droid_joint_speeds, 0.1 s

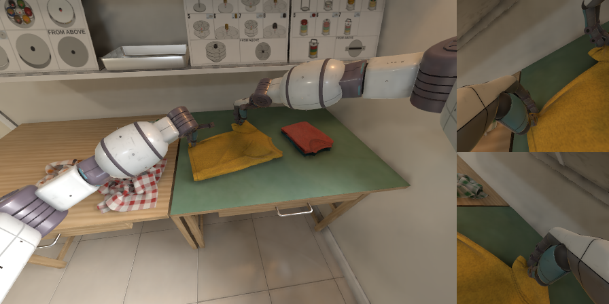R joints -49 141 60 86 69 -31 44, 916 -179 841, 8 2 -100, 94 33 8, 0, tips 22 51 151, 30 68 154, 6 67 153. L joints 89 33 -66 102 26 -85 69, 818 76 809, 7 0 -100, -98 -17 -7, 0, tips 21 -52 150, 30 -69 153, 6 -69 153. Torso joints 370. Base. Head -9 46. Camera 236 -12 1321, 69 -10 -72, -15 -99 0

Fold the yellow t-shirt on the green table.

[0.06, -0.18, 0.05, 0.34, -0.56, -0.13, 0.58, 1.00, 0.000, 0.013, -0.006, 0.000, 0.000, 0.000, 0.000, 0.000, 0.000, 0.00, 0.01, -0.06, 0.12, -0.19, -0.07, 0.06, 1.00, 0.000, 0.000, 0.000, 0.000, 0.000, 0.000, 0.000, 0.000, 0.000, 0.000, 0.000, 0.000, 0.00, 0.00, 0.00]
